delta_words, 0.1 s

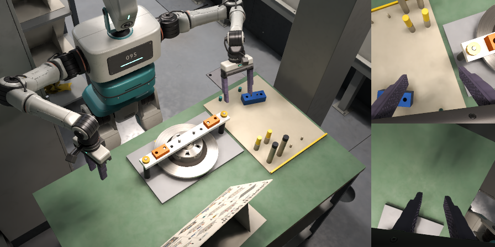R -266 1201 706, 0 100 0, -77 0 64, 45. L 268 1250 1126, 15 94 -31, -90 -1 -44, 106. Base. Camera 1414, 3 79 61, 100 -3 0

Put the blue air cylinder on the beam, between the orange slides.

R right 0 tipaway 0 L right 36 down 6 away 39 cw 3 open 15 B500500500
